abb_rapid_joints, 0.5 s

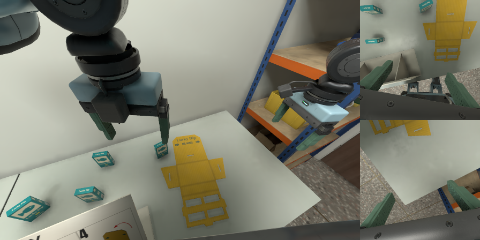R joints 121 73 -84 118 100 -101 -44, 407 -359 261, 0 3 -100, 100 1 0, 102. L joints 153 25 -99 114 127 -84 74, 347 64 361, 0 0 -100, -17 -99 0, 101. Torso joints 444. Base. Camera 174 -7 561, 72 -6 -69, -8 -100 0
T_ROB_R: MoveAbsJ [120.7,72.5,-83.5,117.5,100.5,-100.7,-44.5], vmax, fine, tool0;
T_ROB_R: g_MoveTo 101.7;
T_ROB_L: MoveAbsJ [153.2,25.1,-99.1,114.4,127.4,-84.3,74.4], vmax, fine, tool0;
T_ROB_L: g_MoveTo 101.0;
Set_torso [444.2];
Set_base [0.0,0.0,0.0];

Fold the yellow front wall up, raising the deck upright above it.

T_ROB_R: MoveAbsJ [112.3,58.4,-87.2,109.3,95.8,-87.3,-41.6], vmax, fine, tool0;
T_ROB_R: g_MoveTo 92.6;
T_ROB_L: MoveAbsJ [143.3,17.4,-100.6,120.8,115.5,-75.4,66.1], vmax, fine, tool0;
T_ROB_L: g_MoveTo 91.0;
Set_torso [443.2];
Set_base [-0.2,0.1,0.0];
